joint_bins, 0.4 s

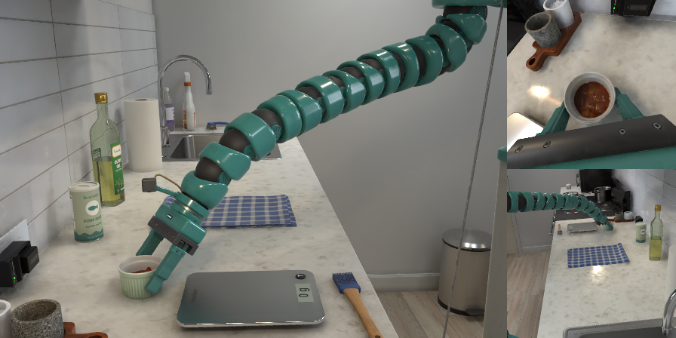R joints 32 26 -13 -1 -13 -11 12, 918 -361 940, 65 -15 -74, -22 -98 0, 72. Torso joints 772. Camera 1352 334 1327, -69 -68 -25, -70 72 -2

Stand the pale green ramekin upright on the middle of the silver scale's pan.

150 127 112 131 115 123 139 139 129
